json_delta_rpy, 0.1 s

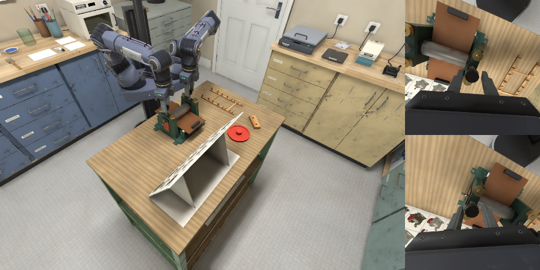R 578 -87 183, 0 0 -100, -80 60 0, 40. L 514 63 182, 0 0 -100, -61 79 0, 40. Base. Camera 1276 -287 777, -58 34 -74, 47 88 4

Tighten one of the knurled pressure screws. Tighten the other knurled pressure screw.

{"right": {"position": {"x": 0.3, "y": -0.8, "z": -0.2}, "rotation": {"roll": -0.2, "pitch": -0.2, "yaw": 11.5}}, "left": {"position": {"x": -0.3, "y": 0.0, "z": 0.2}, "rotation": {"roll": 0.1, "pitch": 0.2, "yaw": 11.2}}}
